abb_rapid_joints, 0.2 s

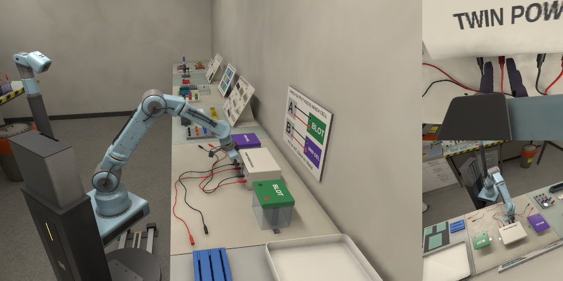R joints 46 32 4 93 -12 41 -12, 492 -413 65, 26 -22 -94, -66 -75 0, 22. Torso joints 362. Base. Camera -526 -983 749, 74 51 -44, 56 -83 -2
MoveAbsJ [46.5,31.6,3.5,93.4,-12.0,40.7,-11.6], vmax, fine, tool0;
g_MoveTo 22.0;
Set_torso [362.5];
Set_base [0.0,0.0,0.0];

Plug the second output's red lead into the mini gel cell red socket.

MoveAbsJ [49.3,30.8,10.3,93.8,-11.9,42.2,-23.1], vmax, fine, tool0;
g_MoveTo 28.0;
